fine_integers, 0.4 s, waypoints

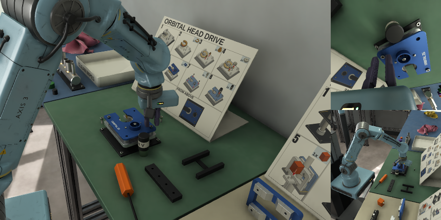R 479 190 77, 1 -1 -100, -99 14 -1, 16. Base. Camera 221 -458 542, 36 77 -52, 92 -40 5
47882,19014,7652,-20615,23676,-188,1649,0,0,0

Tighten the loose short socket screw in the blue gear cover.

48023,18426,7657,-28662,12799,-72,1648,2,-6,-1
